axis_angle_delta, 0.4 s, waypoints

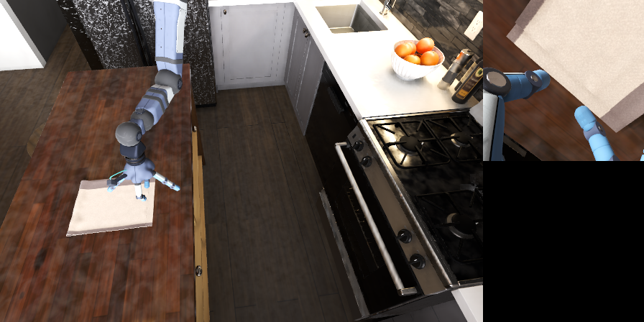R 475 3 1001, 19 0 -98, -92 -34 -18, 42, tips 0 -29 147, 115 0 129, 0 29 146, -113 0 131. Base. Camera 849 458 1824, -58 -16 -80, -27 96 0

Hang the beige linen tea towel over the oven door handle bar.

position: -0.9 -0.2 -5.7; rotation: -0.02 0.97 0.23 11.4; gripper: 4.2; thumb: 0.0 0.0 0.0; index: 0.0 0.0 0.0; middle: 0.0 0.0 0.0; ring: -0.2 0.0 -0.2
base: 0.0 0.0 0.0
